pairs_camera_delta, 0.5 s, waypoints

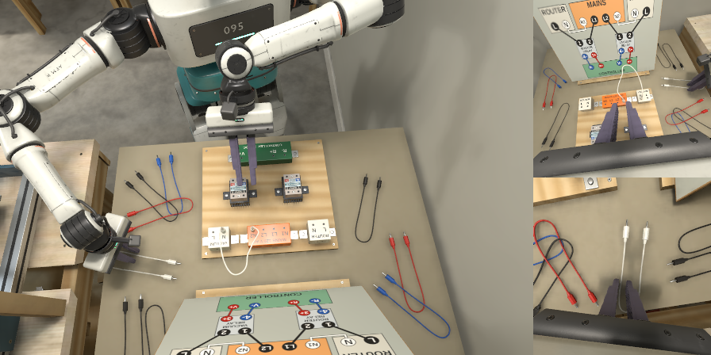R -365 210 919, 2 40 92, -25 89 -39, 17. L -45 2 755, 6 83 55, -100 7 -1, 19. Base. Camera 930, -2 -40 -91

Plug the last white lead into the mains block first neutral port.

R: position x=+0 y=+1 z=+3 rotation rx=-0.1 ry=+0.0 rz=+0.0 grip=-17 | base forward=+0 left=+0 turn_left=+0.0
